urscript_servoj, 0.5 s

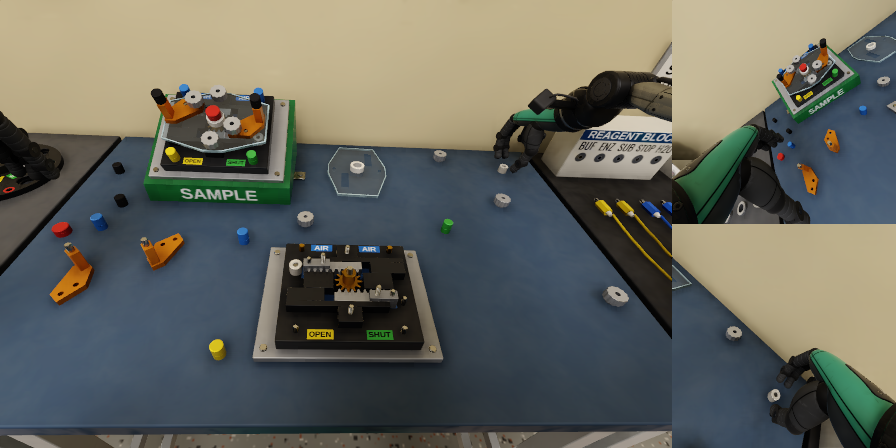R joints 115 69 -114 65 101 -41 -2, 637 -538 32, 7 1 -100, 99 -8 7, 31, tips 15 24 124, 24 70 125, 6 70 125, -10 41 66, -22 39 59. L joints 71 58 -36 124 65 -94 40, 497 205 154, 0 0 -100, -99 17 0, 96, tips 15 12 123, 21 -106 124, 4 -106 125, -13 -107 122, -28 -104 102. Torso joints 180. Base. Head -16 32. Camera 176 -24 379, 69 -23 -69, -26 -96 6
servoj([2.0125, 1.2062, -1.9848, 1.1355, 1.7628, -0.7161, -0.0283]) # right
rq_move(173) # right
set_thumb([0.015, 0.024, 0.124]) # right
set_index([0.024, 0.070, 0.125]) # right
set_middle([0.006, 0.070, 0.125]) # right
set_ring([-0.010, 0.041, 0.066]) # right
set_little([-0.022, 0.039, 0.059]) # right
servoj([1.2444, 1.0204, -0.6208, 2.1661, 1.1316, -1.6489, 0.7040]) # left
rq_move(0) # left
set_thumb([0.015, 0.012, 0.123]) # left
set_index([0.021, -0.106, 0.124]) # left
set_middle([0.004, -0.106, 0.125]) # left
set_ring([-0.013, -0.107, 0.122]) # left
set_little([-0.028, -0.104, 0.102]) # left
set_torso([0.180])
set_base([0.000, 0.000, 0.0000])
set_head([-0.2728, 0.5575])

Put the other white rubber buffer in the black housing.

servoj([1.9761, 1.1969, -1.9832, 1.1278, 1.7693, -0.6830, -0.0287]) # right
rq_move(216) # right
set_thumb([0.015, 0.029, 0.124]) # right
set_index([0.024, 0.064, 0.125]) # right
set_middle([0.007, 0.064, 0.125]) # right
set_little([-0.021, 0.039, 0.059]) # right
set_head([-0.2755, 0.5563])
